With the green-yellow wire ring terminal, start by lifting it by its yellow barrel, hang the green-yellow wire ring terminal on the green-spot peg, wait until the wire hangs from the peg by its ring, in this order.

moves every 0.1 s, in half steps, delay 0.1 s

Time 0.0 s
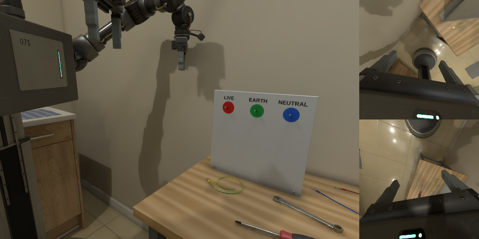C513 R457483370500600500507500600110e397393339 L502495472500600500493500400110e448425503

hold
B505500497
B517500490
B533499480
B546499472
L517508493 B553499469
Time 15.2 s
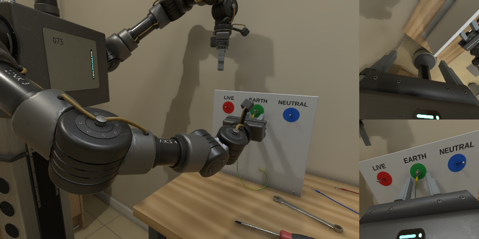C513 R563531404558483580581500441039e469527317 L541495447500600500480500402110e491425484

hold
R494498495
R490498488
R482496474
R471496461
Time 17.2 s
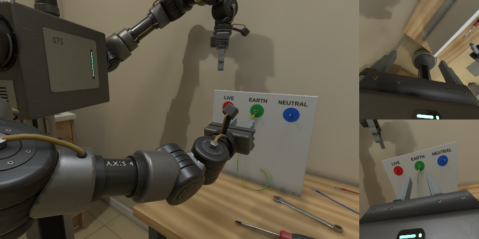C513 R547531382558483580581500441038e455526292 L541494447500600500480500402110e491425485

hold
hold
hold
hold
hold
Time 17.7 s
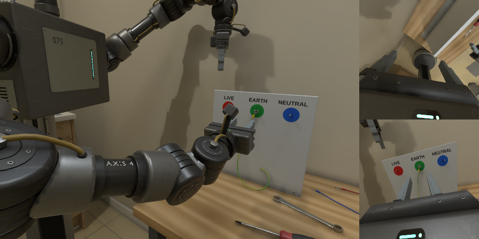C513 R547531382558483580581500441038e455526292 L541494447500600500480500402110e491425485

hold
hold
hold
hold
hold
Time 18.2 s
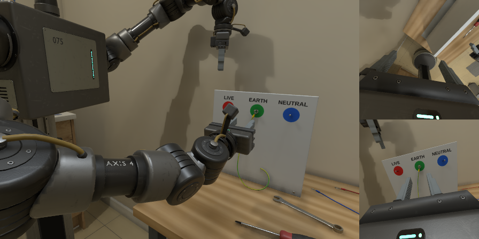C513 R547531382558483580581500441038e455526292 L541495447500600500480500402110e491425485

hold
hold
hold
hold
hold
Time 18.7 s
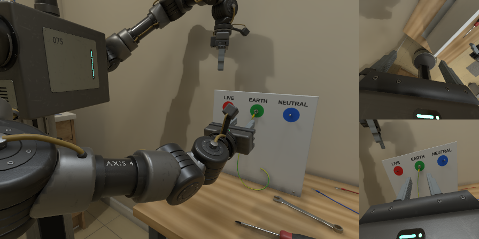C513 R547531382558483580581500441038e455526292 L541495447500600500480500402110e491425485

hold
hold
hold
hold
hold
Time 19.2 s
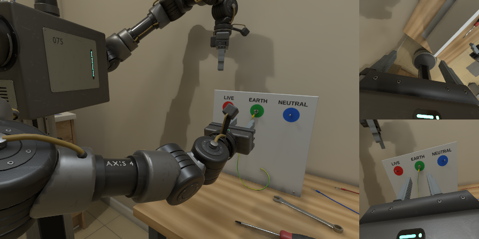C513 R547531382558483580581500441038e455526292 L541495447500600500480500402110e491425485

done
